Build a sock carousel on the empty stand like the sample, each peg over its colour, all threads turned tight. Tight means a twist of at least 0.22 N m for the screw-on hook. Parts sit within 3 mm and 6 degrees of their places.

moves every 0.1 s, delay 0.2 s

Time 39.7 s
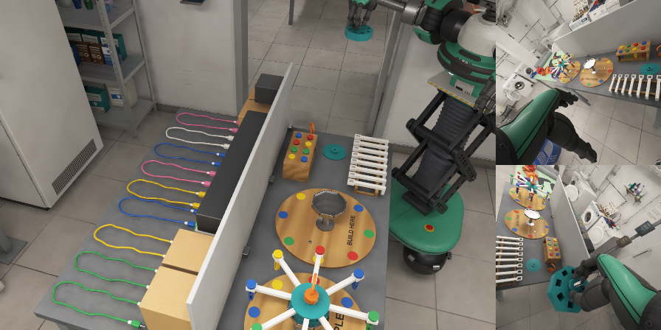C543 R600653588500600500415500447019t515529624i525564625m506563625r489543555l478542551e620656669 L674667487500600499585500553096t515512623i521394624m504394625r487393622l472396602e764662475

B506560412
B505559414
B505558416
B505555418
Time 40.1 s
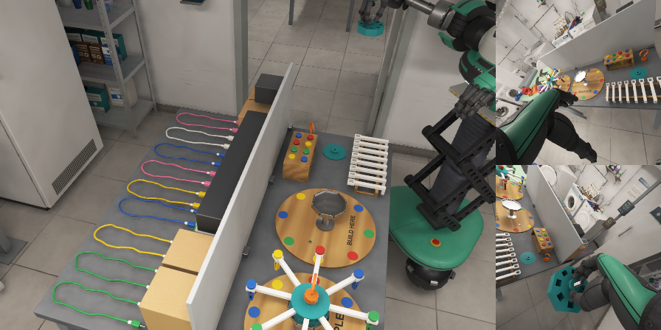C543 R612653597500600500404500470019t515529624i525564625m506563625r489543555l478542551e653656670 L659667480500600499595500530096t515512623i521394624m504394625r487393622l472396602e743662446

B505554420
B504551424
B504549428
B503545433
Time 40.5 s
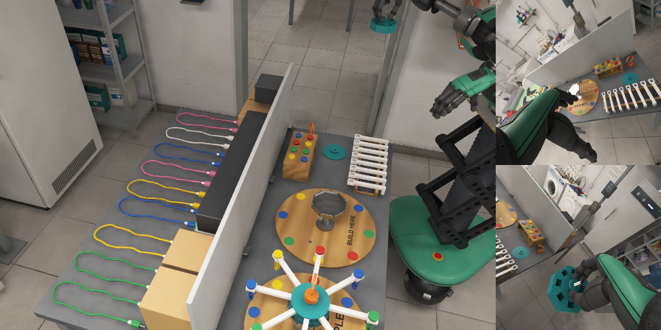C543 R625653602500600500400500494019t515529624i525564625m506563625r489543555l478542551e682656663 L643667478500600500600500507096t515512623i521394624m504394625r487393622l472396602e717662424

B503542438
R500500501 B502539443
B502535449
B502531455
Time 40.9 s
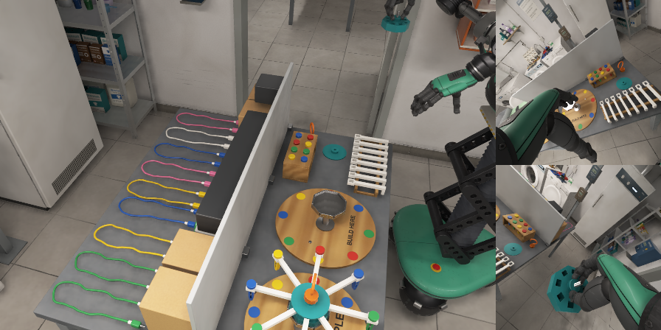C543 R638653604500600500401500515019t515529624i525564625m506563625r489543555l478542551e709656650 L629667479500600500599500486096t515512623i521394624m504394625r487393622l472396602e686662410

B502526462
B501522468
B500517475
B500512482
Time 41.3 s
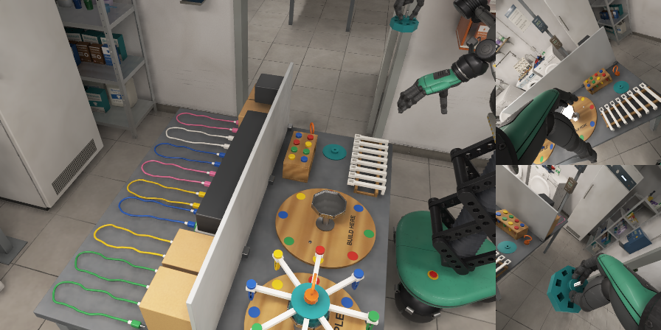C543 R644653604500600500403500526019t515529624i525564625m506563625r489543555l478542551e721656641 L622667480500600500597500474096t515512623i521394624m504394625r487393622l472396602e670662406

B500507489
hold
hold
hold
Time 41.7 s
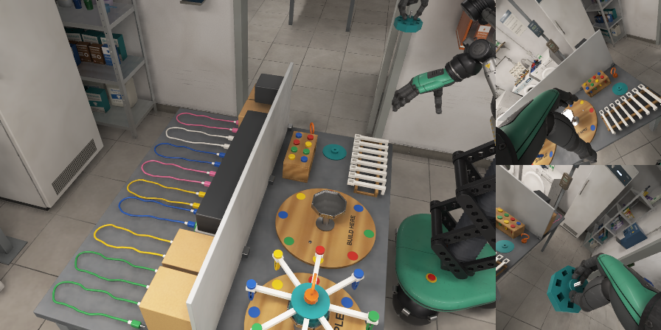C543 R647653603500600500405500530019t515529624i525564625m506563625r489543555l478542551e725656639 L620667481500600500596500471096t515512623i521394624m504394625r487393622l472396602e666662405

hold
hold
hold
B501503500
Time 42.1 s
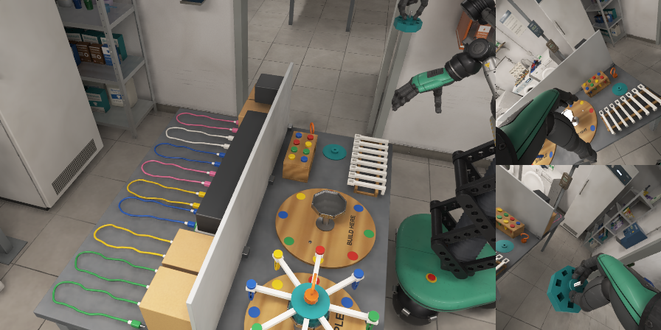C543 R647653604500600500404500530019t515529624i525564625m506563625r489543555l478542551e725656638 L620667482500600500596500471096t515512623i521394624m504394625r487393622l472396602e666662405

Rt504521493i497488496 B502508500
B504517500
B506525500
B509534500
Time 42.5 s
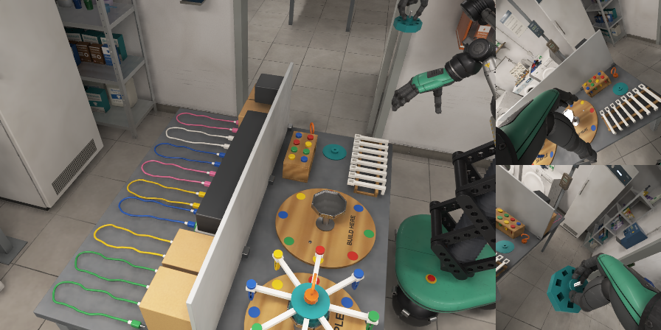C543 R646653602500600500404500530019t516529624i524565625m506563624r489543555l478542551e723656636 L619666480499600499596500471096t515512623i521394624m504394625r487393622l472396602e664662402

B510541500
B512547500
Rt501522493m500492497 B513553500
B515558500
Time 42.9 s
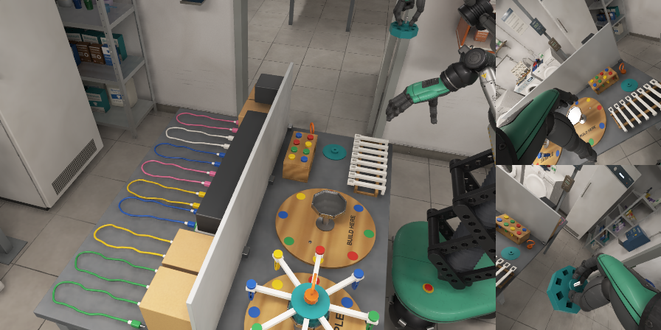C543 R638653589500600500404500530019t517529624i524565625m506562624r489543555l478542551e717656626 L611667467499600499596500471096t515512623i521394624m504394625r487393622l472396602e658662392

B515563500
B516566501
B517570501
B518571500
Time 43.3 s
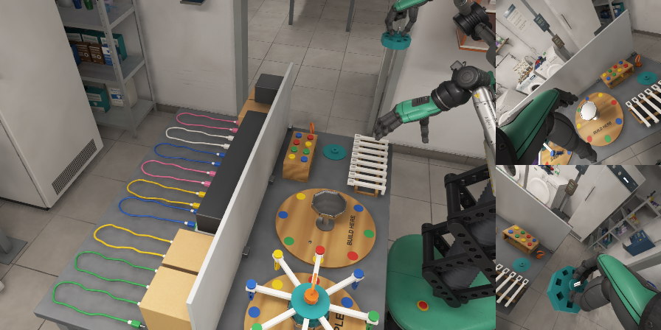C543 R625653568500600500404500530019t516529624i524565625m506563625r489543555l478542551e705656605 L598667445499600499596500471096t515512623i521394624m504394625r487393622l472396602e645662371

B518572500
B518572500
B518571501
B518569500
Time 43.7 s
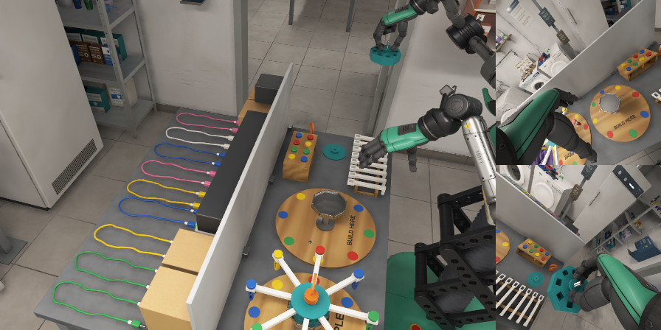C543 R609653541500600500404500529019t516529624i524565625m506563625r489543555l478542551e689656579 L582667418500600500596500471096t515512623i521394624m504394625r487393622l472396602e630662345

B517566500
B515562500
B514557501
B513551500
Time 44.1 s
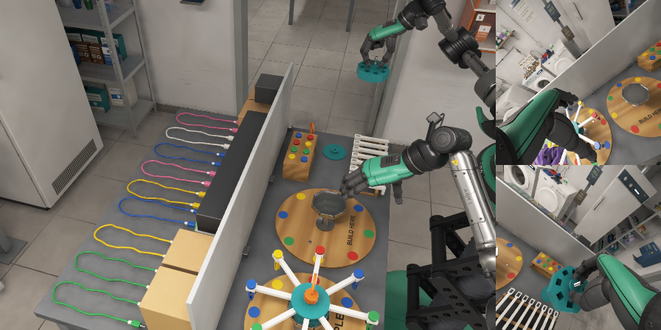C543 R593653516500600500404500529019t516529624i524565625m506563625r489543555l478542551e673656554 L566667393500600500596500471096t515512623i521394624m504394625r487393622l472396602e614662320

Rt501522493 B511545500
B509538500
B508531500
B506523500
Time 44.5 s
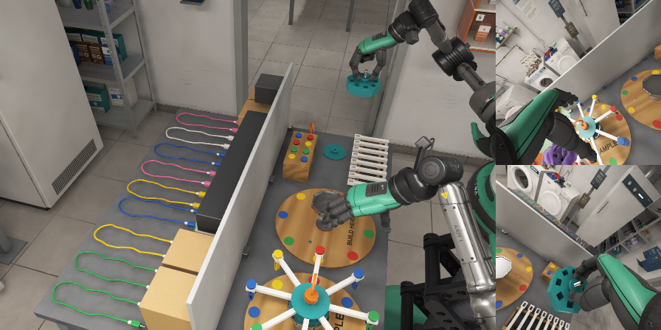C543 R582653497500600500404500529019t516529624i524565625m506563625r489543555l478542551e661656534 L555667375500600500596500471096t515512623i521394624m504394625r487393622l472396602e603662300

B504515500
hold
hold
hold
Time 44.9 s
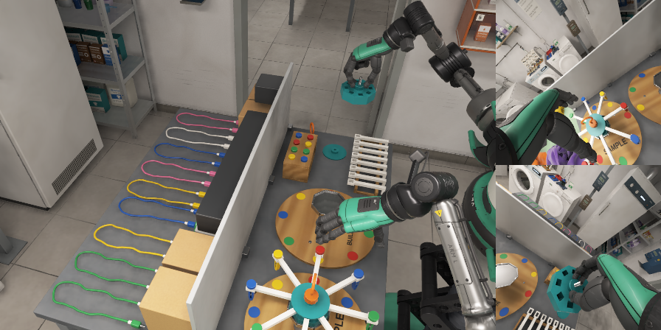C543 R577653489500600500404500529019t515529624i524565625m506563625r489543555l478542551e656656525 L550667367500600500596500471096t515512623i521394624m504394625r487393622l472396602e597662291

R499508496 L508495493t500495501i500505501m500505500r500505500l500503502 B500501500
R494517486500501500500t501520493 L513492480500501500500t500490501i500510501m500511500r500511500l500508504
R491527476500503499500 L519487468500506500500t500489501i500512501m500512500r500512500l500509504
R489534471500504499500 L525484461500511500500t500487500i500512500m500512500r500512500l501508504
